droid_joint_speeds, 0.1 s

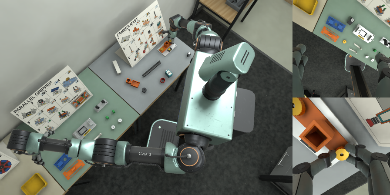R joints -7 50 40 68 -55 22, 234 -683 34, 0 0 -100, 38 -93 0, 14, tips 0 -17 144, 12 14 145, -12 15 146. L joints 71 8 33 2 -105 83, 694 317 408, 0 0 -100, 0 -100 0, 126, tips 0 75 145, 12 -74 147, -12 -74 147. Torso joints 937. Base. Camera 241 320 1434, 5 -33 -94, -97 -23 3

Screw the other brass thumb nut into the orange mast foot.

[0.01, 0.00, -0.01, -0.01, -0.01, -0.64, 0.88, 0.000, -0.057, 0.016, 0.000, 0.046, 0.011, 0.000, 0.047, 0.012, 0.00, 0.00, 0.00, 0.00, 0.00, 0.00, 0.00, 0.000, 0.000, 0.000, 0.000, 0.000, 0.000, 0.000, 0.000, 0.000, 0.000, 0.000, 0.000, 0.00]
